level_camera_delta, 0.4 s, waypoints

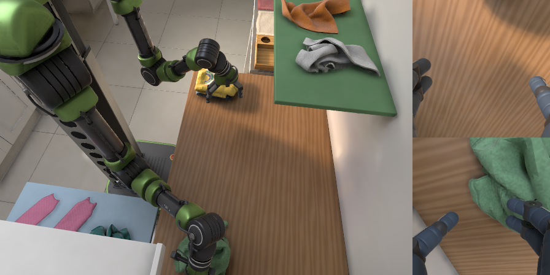R -15 861 25, 3 99 -11, 32 9 94, 57, tips 0 -36 145, 12 38 147, -12 37 147. L 75 774 661, 0 100 0, 99 0 11, 119, tips 0 69 145, 12 -67 147, -12 -68 146. Base. Camera 1766, 0 86 51, 100 0 0

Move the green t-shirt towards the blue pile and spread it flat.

R497525488513497502488t500505500i500494500m500494500 L500500500500500500499t500499500i500500500m500500500 B500500500
